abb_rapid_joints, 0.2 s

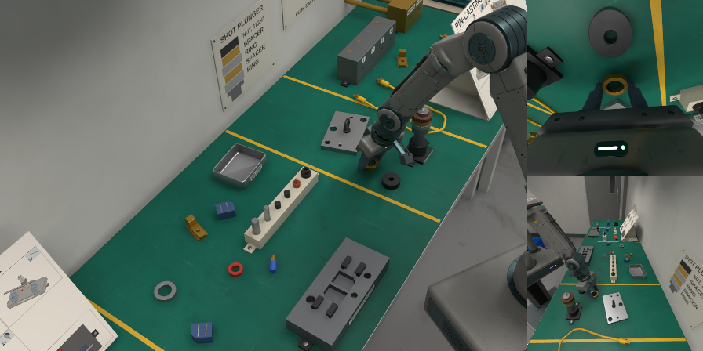R joints -7 36 6 115 -16 11 15, 579 106 19, 32 7 -95, -19 98 1, 44. Torso joints 478. Base. Camera -353 720 1117, 66 -23 -72, -40 -91 -8
MoveAbsJ [-6.7,35.6,5.8,114.9,-16.1,11.1,15.3], vmax, fine, tool0;
g_MoveTo 44.5;
Set_torso [477.6];
Set_base [0.0,0.0,0.0];

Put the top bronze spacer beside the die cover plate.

MoveAbsJ [-7.0,36.1,5.5,114.9,-16.1,10.6,15.4], vmax, fine, tool0;
g_MoveTo 34.5;
